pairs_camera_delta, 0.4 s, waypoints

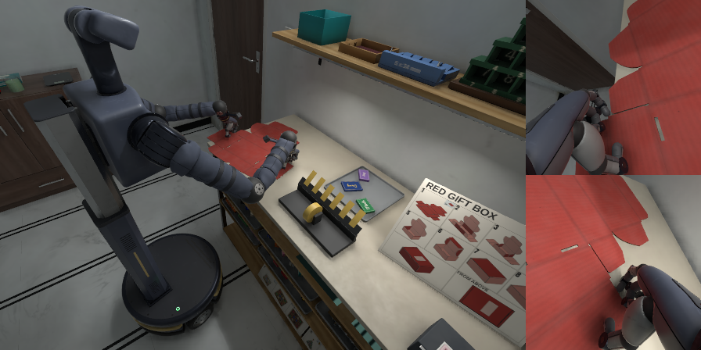R 112 -49 1264, -6 82 57, 28 -53 80, 28, tips 16 17 106, 16 77 108, 6 43 74, -10 40 66, -21 39 60. L -179 -227 1451, -9 81 57, -39 50 -77, 29, tips 16 -17 106, 16 -79 108, 6 -43 74, -10 -40 66, -21 -39 60. Base. Camera 807, 2 -74 -67

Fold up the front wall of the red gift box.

R: position x=-25 y=+37 z=-40 rotation rx=-0.4 ry=+5.0 rz=+5.5 grip=-1 thumb thumb_x=+0 thumb_y=-1 thumb_z=+0 index index_x=+0 index_y=-2 index_z=+0 middle middle_x=+0 middle_y=+0 middle_z=+0 ring ring_x=+0 ring_y=+0 ring_z=+1 little little_x=+0 little_y=+0 little_z=+1 | L: position x=+14 y=+15 z=-16 rotation rx=-0.7 ry=+5.8 rz=+4.8 grip=-12 thumb thumb_x=+0 thumb_y=+1 thumb_z=+0 index index_x=+1 index_y=+6 index_z=-1 middle middle_x=+0 middle_y=+0 middle_z=+0 little little_x=+0 little_y=+0 little_z=+0 | base forward=+0 left=+0 turn_left=+0.2
